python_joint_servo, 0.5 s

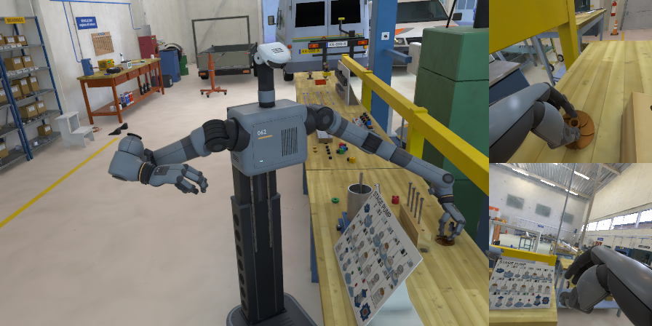R joints -38 56 65 121 144 -79 -26, 331 -382 474, 11 66 -74, 71 47 52, 24, tips 17 26 124, 25 67 125, 6 67 125, -13 40 66. L joints 1 59 -6 51 110 -49 -33, 429 614 24, 3 -44 -90, -97 -22 7, 7, tips 16 -30 124, 25 -62 125, 6 -44 72, -13 -40 64. Torso joints 801. Base. Camera 1263 -622 933, -85 36 -38, 41 91 -7
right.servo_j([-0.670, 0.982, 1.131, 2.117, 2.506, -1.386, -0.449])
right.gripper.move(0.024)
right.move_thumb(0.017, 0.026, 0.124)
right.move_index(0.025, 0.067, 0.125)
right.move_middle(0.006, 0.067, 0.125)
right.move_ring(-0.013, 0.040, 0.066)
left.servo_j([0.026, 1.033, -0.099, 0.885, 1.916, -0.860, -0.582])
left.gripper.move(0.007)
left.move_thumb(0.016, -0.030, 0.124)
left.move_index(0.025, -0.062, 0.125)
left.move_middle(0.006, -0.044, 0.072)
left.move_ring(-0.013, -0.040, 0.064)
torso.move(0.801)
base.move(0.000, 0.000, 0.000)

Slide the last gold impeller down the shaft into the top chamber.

right.servo_j([-0.670, 0.981, 1.132, 2.116, 2.506, -1.387, -0.450])
right.move_index(0.025, 0.068, 0.125)
right.move_middle(0.006, 0.068, 0.125)
right.move_ring(-0.013, 0.040, 0.067)
left.servo_j([-0.030, 1.076, -0.085, 0.977, 1.922, -0.847, -0.522])
left.gripper.move(0.000)
left.move_thumb(0.018, -0.037, 0.122)
left.move_index(0.024, -0.054, 0.123)
left.move_middle(0.006, -0.044, 0.067)
left.move_ring(-0.013, -0.040, 0.059)
